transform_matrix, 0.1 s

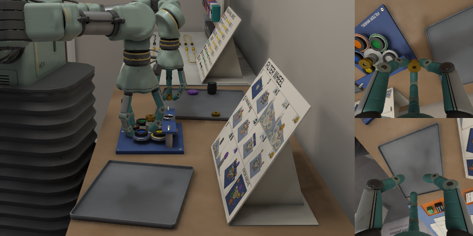R 457 -301 158, 0 0 -100, 69 -73 0, 46, tips 0 -31 146, 27 16 147, -27 15 146. L 441 135 102, 0 0 -100, -22 97 0, 24, tips 0 21 146, 17 -10 146, -16 -9 146. Base. Camera 753 -1381 573, -17 93 -33, 98 19 1
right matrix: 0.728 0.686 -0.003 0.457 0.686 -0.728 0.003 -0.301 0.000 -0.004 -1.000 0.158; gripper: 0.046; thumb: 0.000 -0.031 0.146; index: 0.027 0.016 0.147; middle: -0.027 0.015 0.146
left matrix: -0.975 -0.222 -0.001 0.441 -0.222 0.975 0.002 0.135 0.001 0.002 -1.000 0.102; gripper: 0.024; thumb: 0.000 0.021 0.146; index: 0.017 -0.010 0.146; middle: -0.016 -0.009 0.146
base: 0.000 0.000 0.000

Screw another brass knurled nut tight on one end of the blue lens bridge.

right matrix: 0.728 0.686 -0.003 0.458 0.686 -0.728 0.003 -0.301 0.000 -0.004 -1.000 0.158; thumb: 0.000 -0.030 0.146; middle: -0.026 0.015 0.146
left matrix: -0.972 -0.235 0.000 0.447 -0.235 0.972 0.000 0.106 0.000 0.000 -1.000 0.105; gripper: 0.009; thumb: 0.000 0.009 0.141; index: 0.002 0.000 0.138; middle: -0.003 -0.002 0.139
